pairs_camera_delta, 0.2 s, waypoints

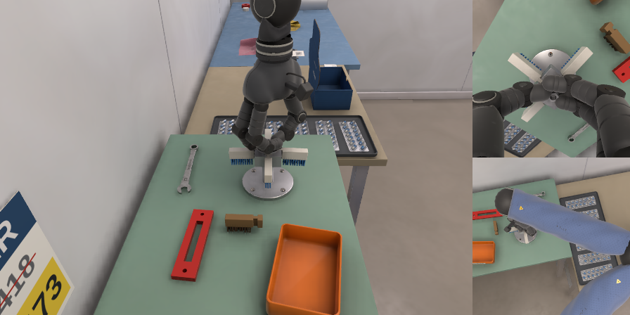R 70 -24 663, 4 81 59, -84 34 -41, 0, tips 0 -11 160, 15 -2 156, -15 16 162. Base. Camera 1360, -5 -80 -59

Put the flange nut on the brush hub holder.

position x=+0 y=+4 z=+1 rotation rx=+0.9 ry=+19.1 rz=+13.5 thumb thumb_x=+0 thumb_y=+24 thumb_z=-18 index index_x=+0 index_y=-11 index_z=-9 middle middle_x=+0 middle_y=-32 middle_z=-22 | base forward=+0 left=+0 turn_left=+0.0
